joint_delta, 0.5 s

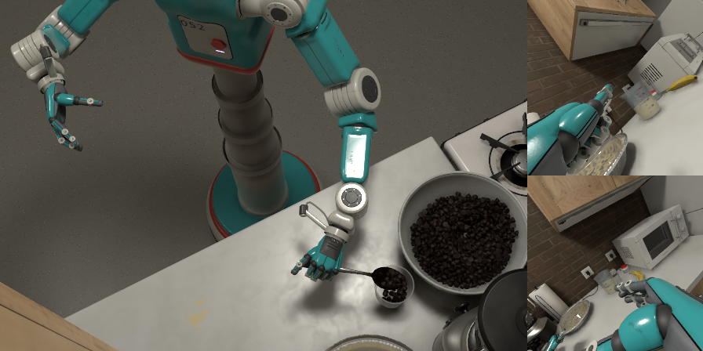R joints 26 41 0 127 -104 59 -99, 343 -91 1226, 8 99 -14, 99 -10 -11, 63, tips 10 -8 81, 14 69 82, 3 70 83, -8 70 80, -19 69 68. L joints 13 38 -1 70 -54 19 106, 434 302 1002, 70 -27 -67, -71 -12 -70, 0, tips 41 -64 52, 15 -29 38, 4 -30 37, -8 -28 31, -19 -29 31. Torso joints 490. Camera 714 423 2162, -36 -20 -91, -32 94 -9

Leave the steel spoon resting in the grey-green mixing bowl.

R498500500500500499499500 L500486574494563567611500t501501501i500499498m500499498r500499500l500500500
